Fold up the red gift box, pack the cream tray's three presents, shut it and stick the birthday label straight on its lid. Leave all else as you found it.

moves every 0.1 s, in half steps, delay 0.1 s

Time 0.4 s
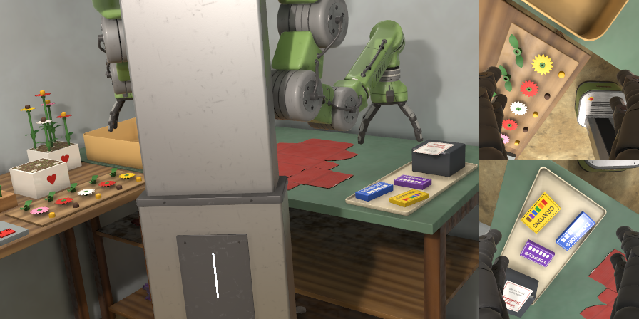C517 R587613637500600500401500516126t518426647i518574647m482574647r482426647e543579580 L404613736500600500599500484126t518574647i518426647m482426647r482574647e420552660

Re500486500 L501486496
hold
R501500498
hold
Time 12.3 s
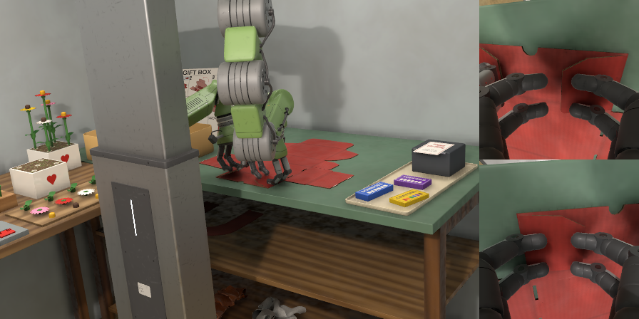C517 R507658698482597517429476566024t518481631i518520631m482520631r482480631e499603613 L486655717517597484428524566023t518520630i518480630m482480630r482520630e419603675

R508466491r500498501 L490486508
R516434484e498478496 L475448519e501498498
R524416475t500500499r500500499 L463428533
R534418475t500501499r500501499 L457428546
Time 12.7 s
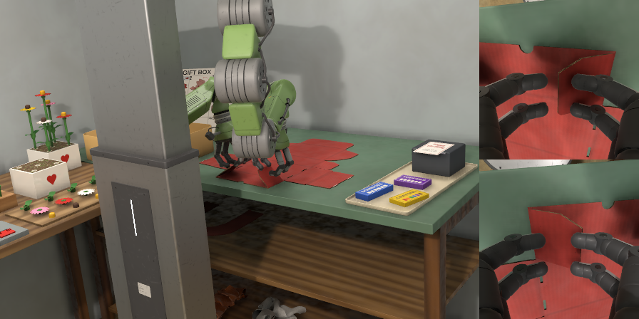C517 R510648695482597517429475566025t518479631i518520631m482520631r482479632e499601612 L483650720518597484428524566023t518520630i518480630m482480630r482521631e419603675

R555446496497500498500 L468446565501500503500r500499500
R579478522495500497500 L488466586504500505500
R588498541496500495500 L509484598506500506500
R588506548494500494500 L526496597504500505500
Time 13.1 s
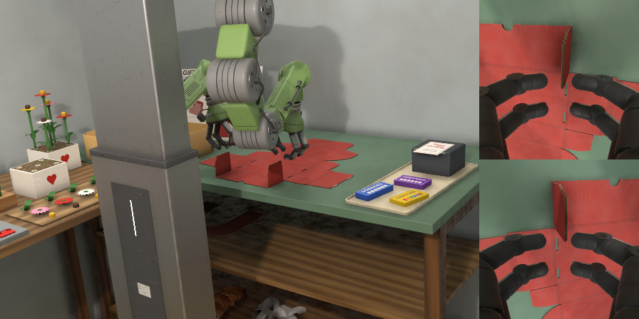C517 R523639696483597515428477566024t518480631i518520631m482520631r482479631e501597618 L478639736516598486428522566024t518520630i518480630m482480630r482520631e425599681

R586510551494500494500 L537506595504500505500
R582512550496500495500e524498540 L541512593506500506500e549480577
R580512549497500493500e546486567 L545512591507500504500
R581512552494500494500 L548512590508500503500
